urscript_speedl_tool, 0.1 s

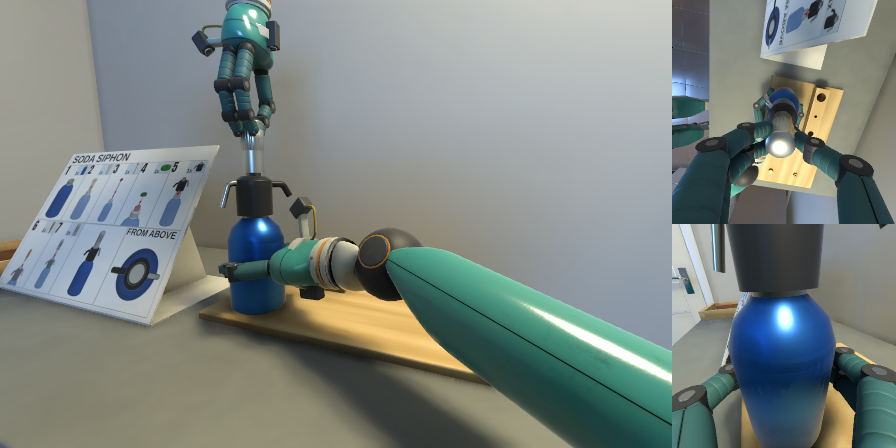R -126 119 407, -77 17 61, 62 -1 78, 69, tips 0 -44 145, 12 42 146, -12 43 146. L -120 -81 406, -1 100 -1, 22 1 98, 20, tips 0 17 145, 12 -20 146, -12 -20 146. Base. Head 23 8. Camera 197, 0 15 99, 100 0 0

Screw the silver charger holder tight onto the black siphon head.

speedl(in_tool([0.000, 0.000, 0.000, 0.00, 0.00, 0.00]), a=5) # right
rq_move(145) # right
set_thumb([0.000, 0.000, 0.000]) # right
set_index([0.000, 0.000, 0.000]) # right
set_middle([0.000, 0.000, 0.000]) # right
speedl(in_tool([-0.009, -0.001, 0.002, -0.01, 0.03, 2.18]), a=5) # left
rq_move(244) # left
set_thumb([0.000, 0.000, 0.000]) # left
set_index([0.000, 0.000, 0.000]) # left
set_middle([0.000, 0.000, 0.000]) # left
set_base([0.000, 0.000, 0.00])
set_head([0.00, 0.00])
